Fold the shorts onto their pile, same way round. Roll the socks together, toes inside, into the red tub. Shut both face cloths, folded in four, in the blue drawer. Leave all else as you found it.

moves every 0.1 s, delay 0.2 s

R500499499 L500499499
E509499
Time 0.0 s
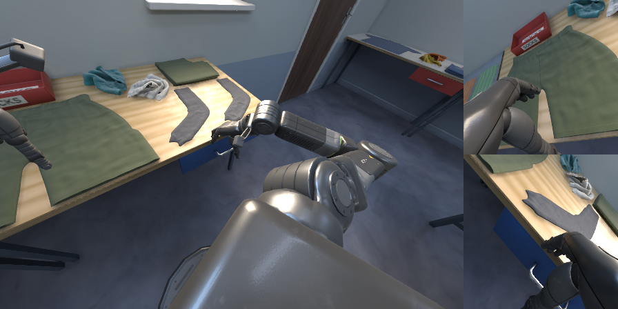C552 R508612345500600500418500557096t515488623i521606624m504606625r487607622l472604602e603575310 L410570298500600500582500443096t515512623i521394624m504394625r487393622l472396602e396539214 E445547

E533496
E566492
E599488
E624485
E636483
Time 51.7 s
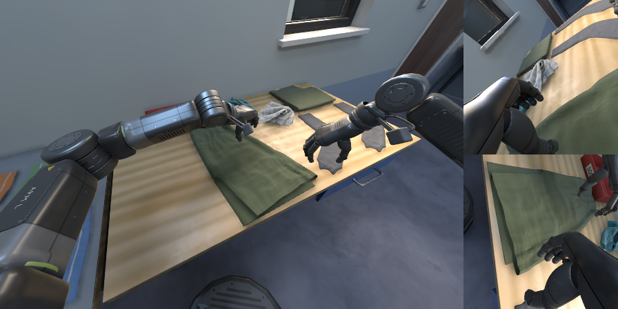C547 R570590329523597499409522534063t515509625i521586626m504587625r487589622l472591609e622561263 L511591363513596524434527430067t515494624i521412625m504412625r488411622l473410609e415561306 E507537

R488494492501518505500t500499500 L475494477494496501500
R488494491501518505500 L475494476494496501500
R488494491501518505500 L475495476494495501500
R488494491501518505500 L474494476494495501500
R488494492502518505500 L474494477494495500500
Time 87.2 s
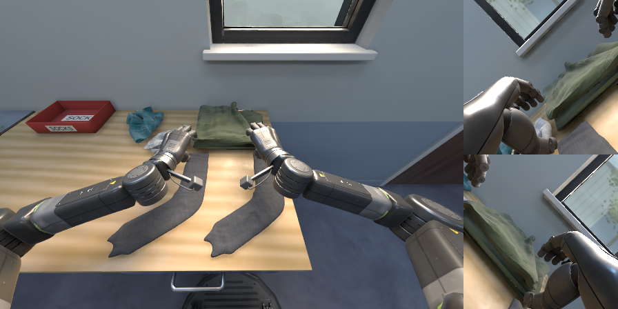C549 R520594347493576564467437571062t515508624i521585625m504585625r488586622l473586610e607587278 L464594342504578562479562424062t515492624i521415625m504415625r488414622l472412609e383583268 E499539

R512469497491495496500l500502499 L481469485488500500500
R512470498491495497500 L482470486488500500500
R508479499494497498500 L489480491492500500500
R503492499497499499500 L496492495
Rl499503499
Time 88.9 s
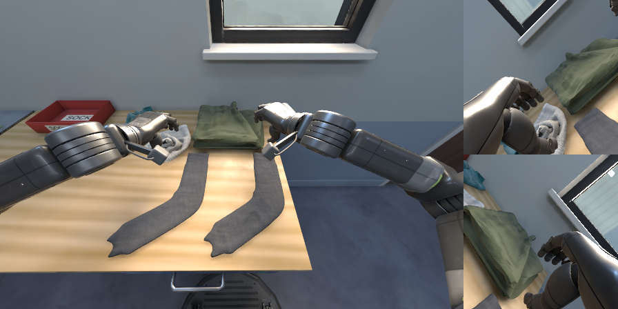C549 R525578348494587548457454578061t515508624i521585625m504585625r488586622l473586610e610570283 L454578334504591541479541411062t515492624i521415625m504415625r488414622l472412609e375567266 E499539

R469501537502503501500t500510500i500488500m500488500r500488500l499492499e463500523
R471502536503503501500t500509500i500488500m500488500r500488500l500489500
R474503534503503501500t500509500i500489500m500489500r500488500l500487500
R475504533503503501500t500509500i500494500m500495500r500494500l500488500
R477504531502503502500t500499500i500498500m500499500r500496500l500494500
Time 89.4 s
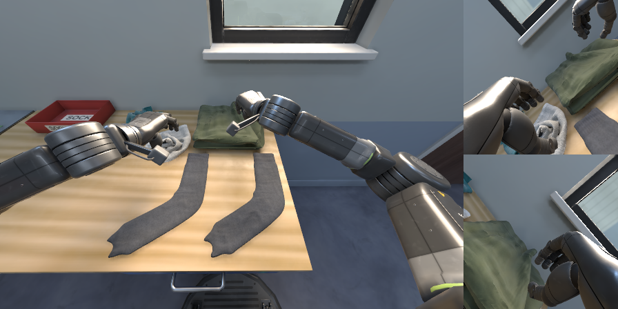C549 R509580367496586551462452579027t515525624i521567626m504567625r488568622l472574609e591572296 L454578334504591541479541411062t515492624i521415625m504415625r488414622l472412609e376567265 E499539

R478505530502503502500t501506498i500494498m500497499l501497500
R481505528503503501500t500501500i500499500m500498500
R483505526503503501500t500503500e472498507
R486506524503503501500t500499501m500501501
R489506522503503501500t501508498i500495498m500497499
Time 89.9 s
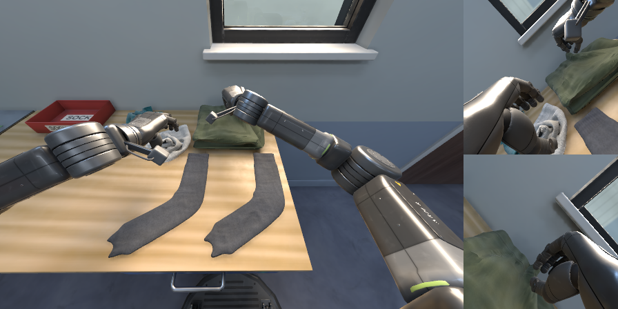C549 R496583385497584554467448579011t515533624i521558625m504560625r488560622l473563609e572573302 L454578334504591541479541411062t515492624i521415625m504415625r488414622l472412609e376567265 E499539

R492507520502503501500t500501500i501500500m500499500
R494507519502503502500t500504499i500498499m500498499
R496508518t499497501i500503501m500501500
R498511517501501500500
R499512516
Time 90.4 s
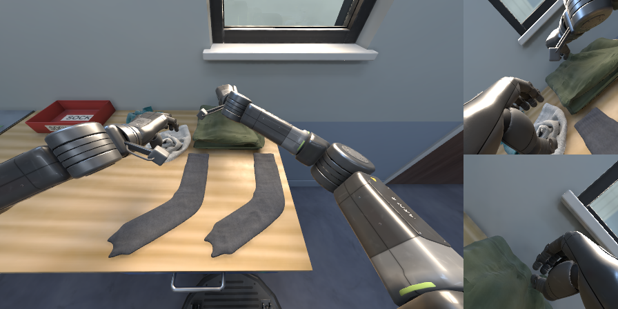C549 R491587397498582557472445579006t516536623i521557625m504558625r488560622l473563609e561574303 L454579334504591541479541411062t515492624i521415625m504415625r488414622l472412609e376567265 E499539

R498514515
R499515513
R500515511
R500512508
R501508505
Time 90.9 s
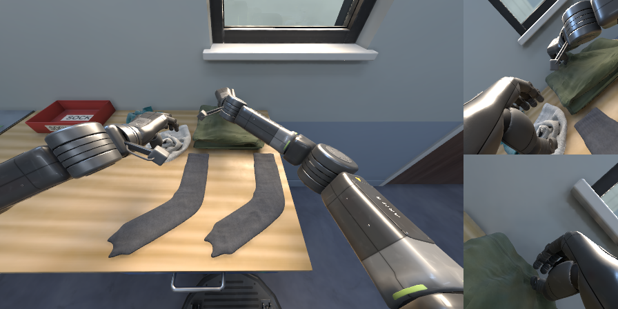C549 R490594404499582557472445579010t515534624i521559625m504559625r488560622l473563609e555574303 L454578334504591541479541411062t515492624i521415625m504415625r488414622l472412609e376567265 E499539

R502505502
R506503500
R510502499
R514501499
R515500499e513500500
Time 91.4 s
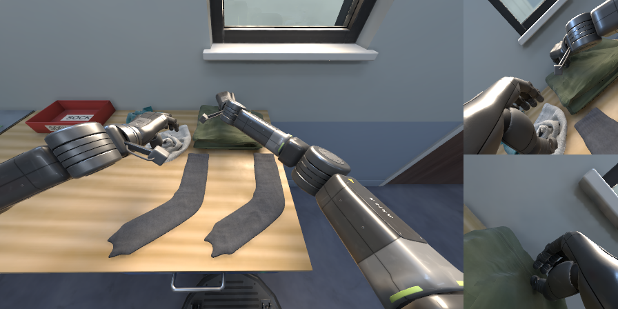C549 R490599407499582557472445579010t515534624i521559625m504559625r488560622l473563609e553575303 L454578334504591541479541411062t515492624i521415625m504415625r488414622l472412609e376567265 E499539

R517500499e514499500
R515500499e513500500
R515502499 Le499497499
R514503499
R513503499
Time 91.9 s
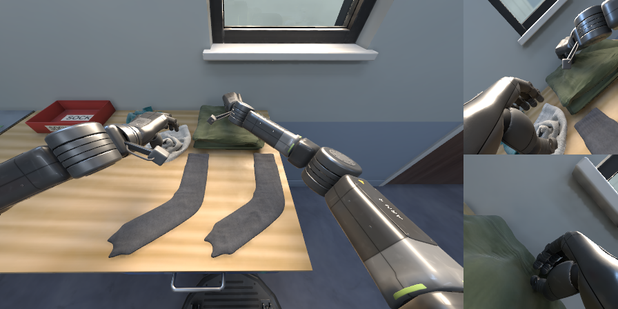C549 R498600407499582557473445579010t515534624i521559625m504559625r488560622l473563609e559576303 L454578334504591541479541411062t515492624i521415625m504415625r488414622l472412609e376567265 E499539

R512505499
R512505500
R512505500t499499501
R512505500t499498501
R512504500
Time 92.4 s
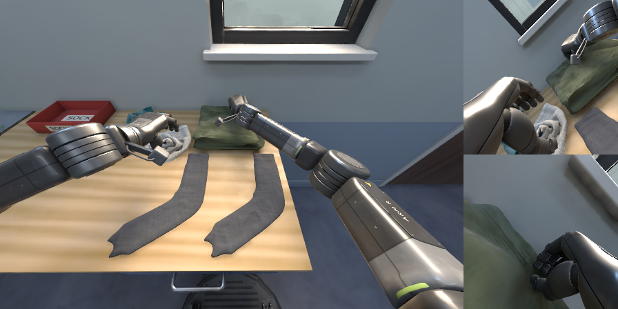C549 R503603408499582557472445579008t516536624i521559625m504559625r488560622l473563609e564578302 L454579334504591541479541411062t515492624i521415625m504415625r488414622l472412609e376566265 E499539

R510503499t497496501
R508499499t497495501
R508495499t497494502
R508489498t497493502
R506483496
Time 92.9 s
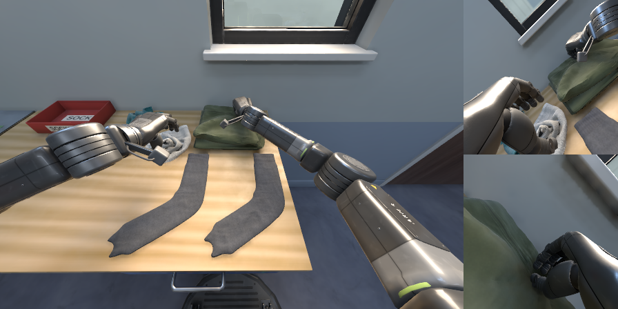C549 R508604408499582557473445579007t516537624i521559625m504559625r488560622l473563609e568579301 L454579334504591541479541411062t515492624i521415625m504415625r488414622l472412609e376566265 E499539

R505478495
R504477495t499499500
R503484496t501502499
Rt501503499
hold
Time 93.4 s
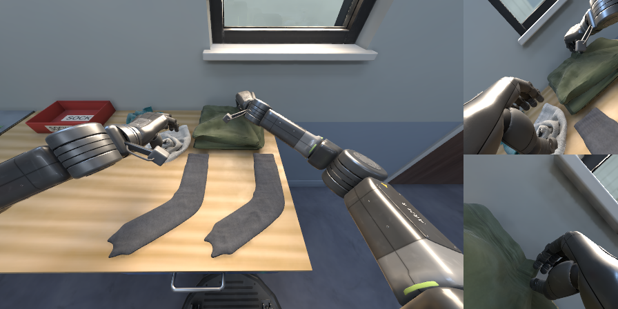C549 R511596406499582557473445579013t513531626i521559625m504559625r488560622l473563609e572576301 L454579334504591541479541411062t515492624i521415625m504415625r488414622l472412609e375566265 E499539

hold
Rt501501500
R502496498499500501500t501498500i500503500m500503501r500503500l500502500 L503499498500501500500t500496500i500503500m500503500r500503500l500503500
R510484492495502502500t501492500i500509500m500509501r500508500l500508500 L513501495497506501500t500494500i500509500m500508500r500508500l500505500
R519471485491504502500t500486500i500514500m500514500r500509499l500513500e518480501 L525503492494511501500t500494500i500505500m500506500r500505500l500505500
R525468480489505503500t500487500i500513500m500513500r500510500l500512500e522477501 L533503490492514502500t500495500i500505500m500505500r500505500l500505500
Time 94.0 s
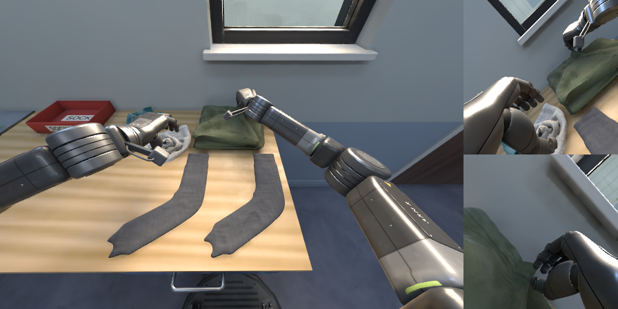C549 R511594405499583556473446580013t515533625i521561625m504561625r488562622l473564609e573575301 L455579333504591541478541411059t515490624i521416625m504416625r488416622l472414609e376566265 E499539

R527476479488505502500r500509500l500508500 L534504488492514502500t500496500i500504500m500504500r500504500l500505500
R528487479487505502500 L535505487492515503500t500496500r500504500
R529493480487505501500 L536506487493516504500i500502500m500501500
R531498479487505501500 L539507486493517505500t501489498i499506499m500503499l500501500
R532497479488505501500 L540507485493517505500t500499500i500501500m500501500
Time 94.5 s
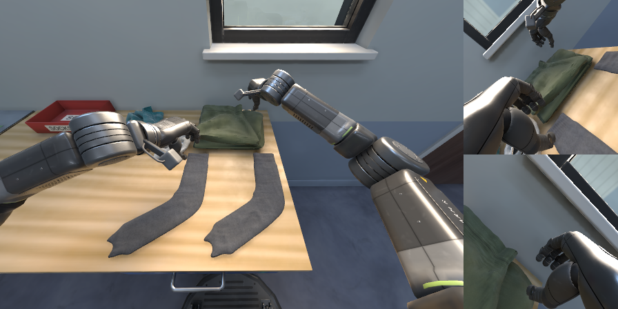C549 R524583395499592539482462591041t515519625i521575625m504575625r488575622l473577609e583566300 L471582328509596526455527415044t515483624i521424625m504424625r488424622l472422609e382567274 E499539

R533498478488505501500 L540507484493516505500e527497525
R535498478488505501500 L541508483493516505500
R536498478487505501500 L543509482493517505500
R538499478487505501500 L544510481492517505500i500499500
R539499478487505501500e521492489 L545510481493517505500
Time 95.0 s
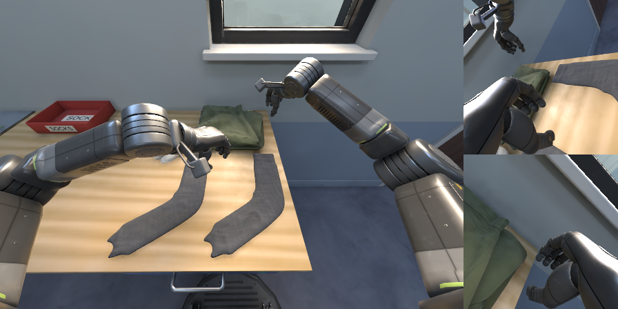C549 R541583384500598518492482598041t515519625i521575625m504575625r488576622l473577609e593564296 L491586320505599511430512430041t515481624i521426625m504425625r488424622l472422609e395566287 E499539

R538499478488505500500 L543509481493516504500
R523499486493503500500 L528505487496510502500
R508498494 L510501494
hold
hold
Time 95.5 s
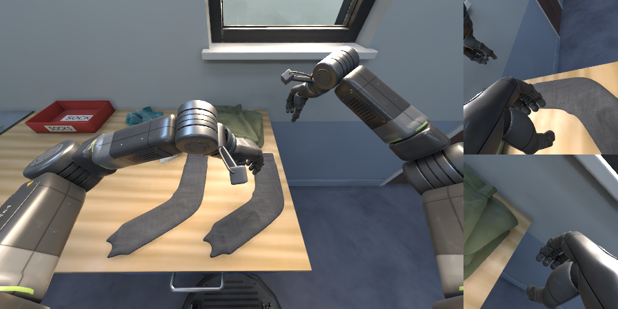C549 R556583374499600501499499600041t515519625i521575625m504575625r488576622l473577609e603561290 L510591311499600500414500448041t515481624i521425625m504425625r488424622l472422609e413567298 E499539

hold
hold
hold
R499498500
L498499500
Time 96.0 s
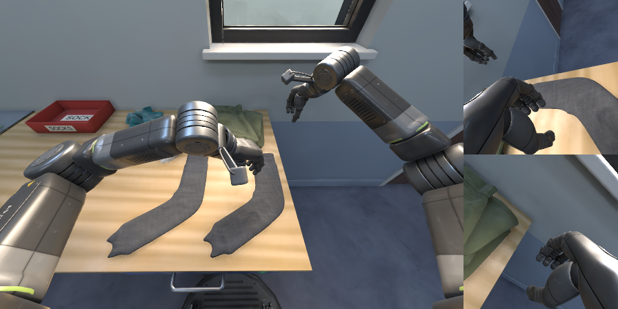C549 R557583374500600500499500600041t515519625i521575625m504575625r488576622l473577609e603561290 L510591311500600500415500448041t515481624i521425625m504425625r488424622l472422609e414567298 E499539

hold
hold
hold
R499499499 B497502500
B487507501
L499499497500500500500 B474514502
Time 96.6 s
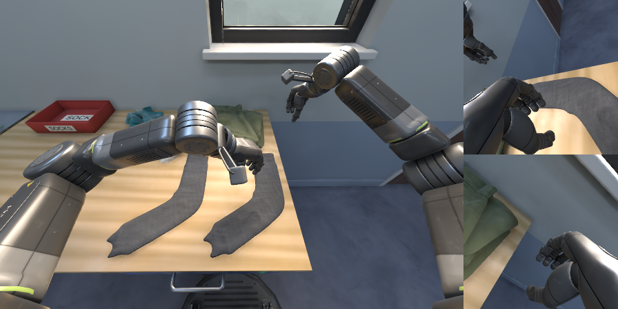C549 R557583374500600500499500600041t515519625i521575625m504575625r488576622l473577609e603561290 L510591311500600500415500448041t515481624i521425625m504425625r488424622l472422609e414567298 E499539

L497497494 B462521502
B454526502
B451528502
B452527503
B458523502
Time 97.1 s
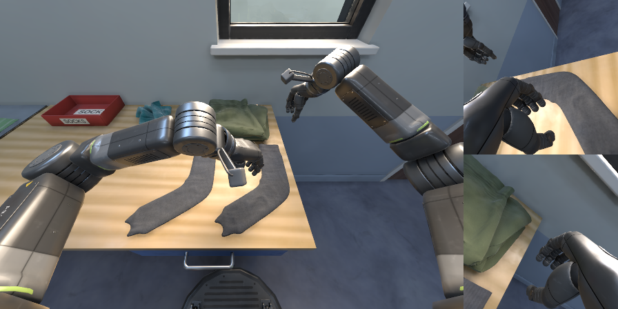C549 R556583373500600501499499600041t515519625i521575625m504575625r488576622l473577609e603560290 L509590310500600500415500448041t515481624i521425625m504425625r488424622l472422609e413567297 E499539

B467518502
B479511501
hold
hold
hold
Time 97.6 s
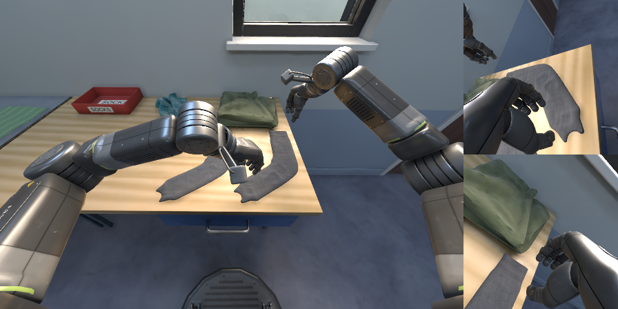C548 R557583375500600501499499600041t515519625i521575625m504575625r488576622l473577609e604561292 L510591312500600500415500448041t515481624i521425625m504425625r488424622l472422609e415567299 E499539

hold
hold
hold
hold
hold
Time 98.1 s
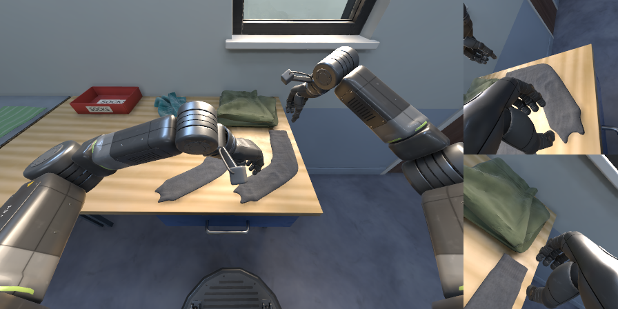C549 R557583374500600501499499600041t515519625i521575625m504575625r488576622l473577609e603561290 L510591311500600500415500448041t515481624i521425625m504425625r488424622l472422609e414567298 E499539

hold
hold
hold
E498500
E495501
E493502
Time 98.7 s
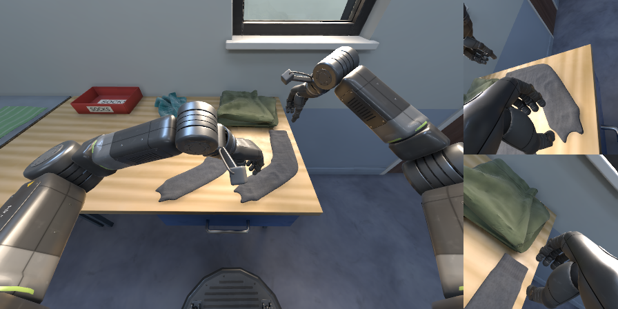C549 R556583374500600500499500600041t515519625i521575625m504575625r488576622l473577609e603561290 L510591311500600500415500448041t515481624i521425625m504425625r488424622l472422609e414567298 E499539

hold
hold
hold
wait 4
R496512503 L503508500
R492526506 L507517501
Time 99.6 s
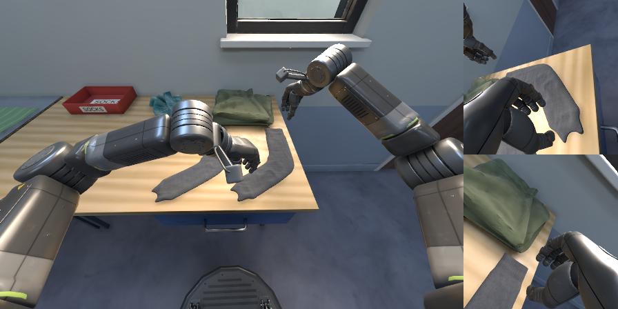C549 R553583376500600500496500600041t515519625i521575625m504575625r488576622l473577609e601561293 L507591312500600500416500446041t515481624i521425625m504425625r488424622l472422609e412567296 E498539

R490534508 L510522501
R490533509 L510520501
R490533508 L509521501
R491531507 L508520501
R493525504 L505518500
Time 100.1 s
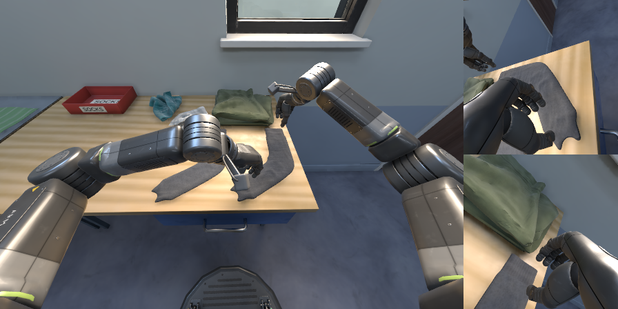C549 R549595379500600500496500600041t515519625i521575625m504575625r488576622l473577609e598566294 L511599312500600500416500446041t515481624i521425625m504425625r488424622l472422609e415571296 E498539

R497518501 L502515499
R499513499 L500514499
R500512498 L499513499
R500513499 L499513499
R499512499t500502500i500497500m500497500r500498500l500498500e499502500 L499512499t500498500i500503500m500502500r500503500l500503500
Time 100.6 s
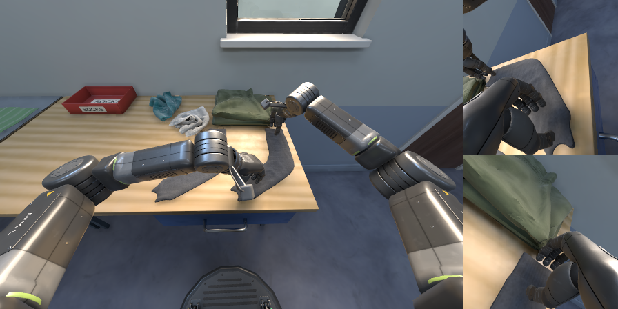C549 R547608381500600500496500600041t515519625i521575625m504575625r488576622l473577609e596572294 L514608313500600500416500446041t515481624i521425625m504425625r488424622l472422609e416577295 E498539

R499507498t500506499i500498500m500499500 L500507500t500495500m500501500
R500501497t500504500m500498500r500498500 L501502501t500498500i500502500m500502500l500502500
R500502496i500499500r500495500l500495500 L502502501t500497500i500502500r500506500l500505500
R500502496t501512498i500494499m500496499r500494500l500494500 L502502501t501487498i499507499m500504500l500506500
R500502496t502521494i500488497m500493498 L502501501t502477494i499511498m500506499r500505500
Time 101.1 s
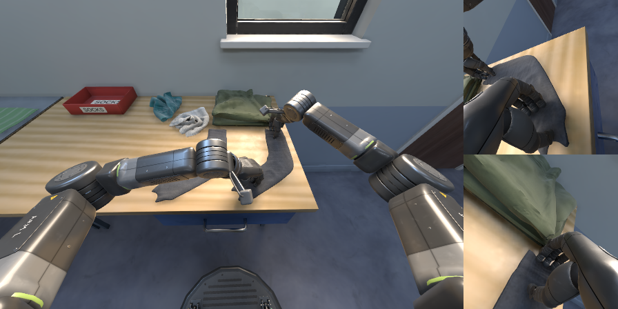C549 R547613381500600501496499600036t515522624i521573625m504574625r488574622l473576609e596573294 L514613314500600500416501446037t515478624i521427625m504427625r488427622l472425609e416580294 E498539

R500501496t503525492i500486497m500492498r500496500l500497500 L501501501t502475492i499513497m500507498r500503500l500504500
R500501496499501499500i500489498m500493499r500497500l500497500 L501501501t502482494i500512497m500507498r500504500l500504500
R500500495t501509497m500495500r500496500l500496500 L501500500i500509498m500506499r500505500l500505500
R500499495t500505499i499495499m500496500r500496500l500495500 L502499500r500505500l500504500
R500500495t500506499i499494499m500496500r500496500l500495500 L502500500t500495498i500507498m500504500r500504500l500504500
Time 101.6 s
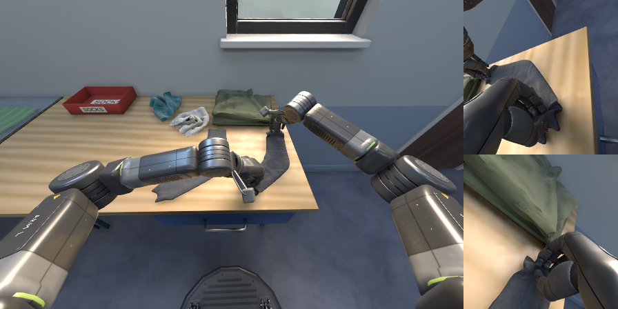C549 R547613380500600500497500600002t517545618i521560623m504565623r488567622l472569609e597574293 L515613314500600500416500446001t517454618i520440623m504436623r488434622l472432609e417580294 E498539

R500500496t500507498i499493498m500496499r500496500l500496500 L502500501t500494498i500507498r500504500l500503500
R500500496t500507498i500491498m500496500r500496500l500497500 L502500501t501493498i500508498m500503500l500503500
R500500496t501508497i500490497m500496499l500497500 L502499501t501493498m500503500r500503500l500503500
R500500496m500496499r500498500 L502499501t501493498i500507499m500503500r500503500l500503500
R499501496t501510496i500489497m500495499r500498500l500497500 L502500501t501492497i500507498m500503500r500503500l500503500
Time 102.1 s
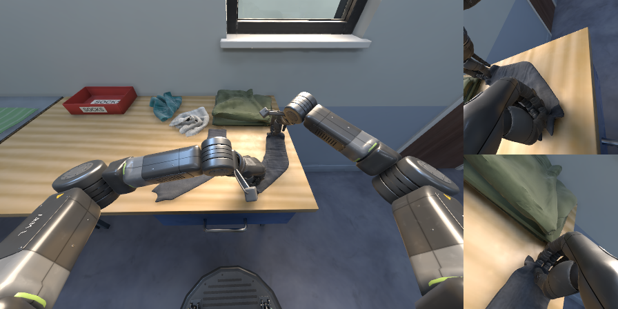C549 R547613378500600500497500600000t517546619i520561624m504561623r488560622l472562609e598574293 L517613315500600500416500446000t516452618i521444623m504441623r488440622l472438609e419580295 E498539

R499501496r500498500 L502500501t502491497i499508498m500503500r500503500l500503500
Rr500498500 Lt502490496i499509497m500504499r500503500l500503500
R500501498t500511495i499488496m501495498r500498500l500498500
R500501498t500512495i499487496r500498500 Lt502489496i500510497m501504499r500502500l500502500
Lt502489495
